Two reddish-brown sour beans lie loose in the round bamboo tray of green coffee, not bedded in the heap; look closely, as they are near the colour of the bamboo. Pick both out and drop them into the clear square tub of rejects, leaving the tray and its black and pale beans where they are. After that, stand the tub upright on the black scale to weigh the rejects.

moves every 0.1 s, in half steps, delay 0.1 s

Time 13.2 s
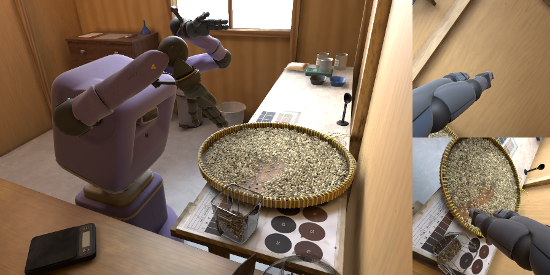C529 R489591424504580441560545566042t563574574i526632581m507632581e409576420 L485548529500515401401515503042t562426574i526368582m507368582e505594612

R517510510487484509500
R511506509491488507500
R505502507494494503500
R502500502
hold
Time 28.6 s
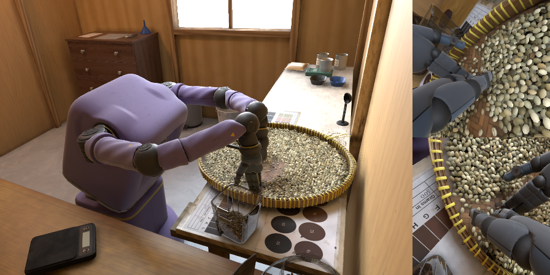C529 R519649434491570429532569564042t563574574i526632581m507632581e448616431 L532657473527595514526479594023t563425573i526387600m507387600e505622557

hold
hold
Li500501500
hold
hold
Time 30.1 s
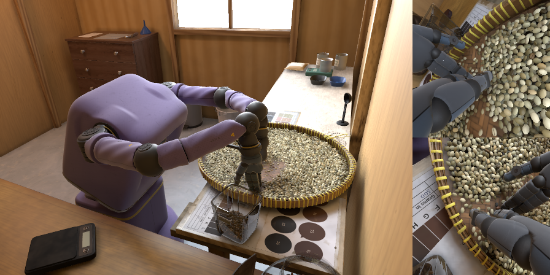C529 R519649434491570429532569564042t563574574i526632581m507632581e448616431 L532657473527595514526478594023t563425573i526387600m507387600e505621557

hold
hold
hold
hold
Ri500499500
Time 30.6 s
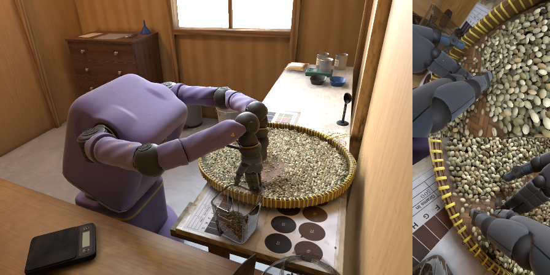C529 R519649434491570429532569564042t563574574i526632581m507632581e448616431 L532657473527595514526478594023t563425573i526387600m507387600e505621557

hold
hold
hold
hold
hold
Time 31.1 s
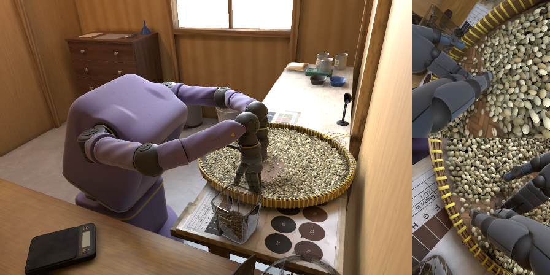C529 R519649434491570429532569564042t563574574i526632581m507632581e448616431 L532657473527595514526478594023t563425573i526387600m507387600e505621557

hold
hold
hold
hold
hold
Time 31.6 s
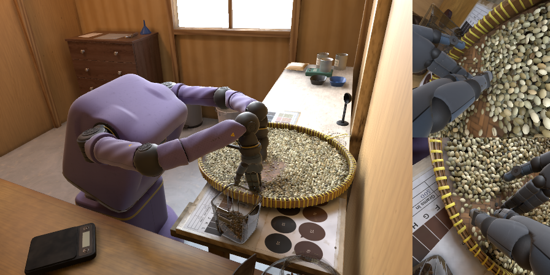C529 R519649434491570429532569564042t563574574i526632581m507632581e448616431 L532657473527595514526478594023t563425573i526387600m507387600e505621557

Li500500501
hold
hold
Ri500501500
L498498502i500501500
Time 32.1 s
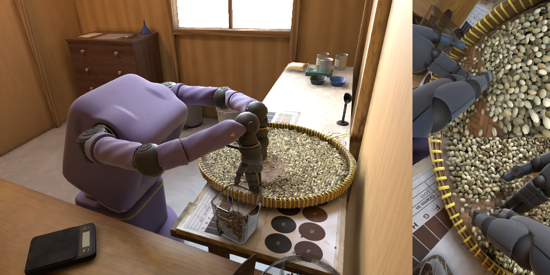C529 R519649434491570429532569564042t563574574i526632581m507632581e448616431 L532656473527595514526479594023t563425573i526386600m507386600e505621557

hold
hold
hold
hold
Ri500499501
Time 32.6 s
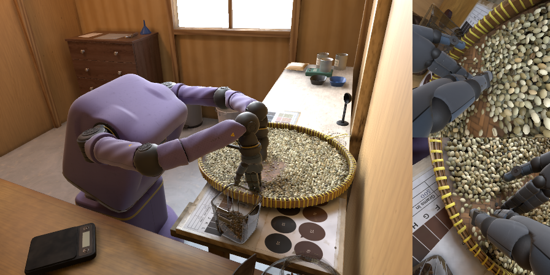C529 R519649434491570429532569564042t563574574i526633581m507633581e448616431 L532657473527595514526479594023t563425573i526387600m507387600e505621557

hold
hold
hold
hold
hold
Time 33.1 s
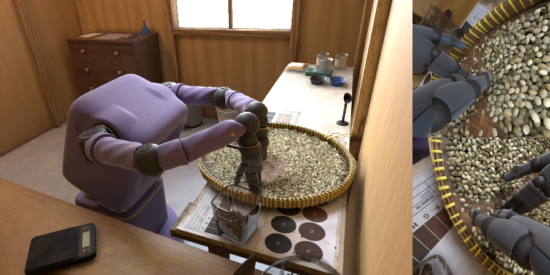C529 R519649434491570429532569564042t563574574i526632582m507632582e448616431 L532656473527595514526478594023t563425573i526387600m507387600e505621557

hold
hold
hold
hold
hold
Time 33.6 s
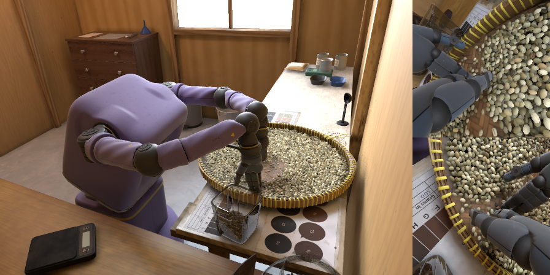C529 R519649434491570429532569564042t563574574i526632582m507632582e448616431 L532656473527595514526478594023t563425573i526387600m507387600e505621557

hold
hold
hold
hold
hold
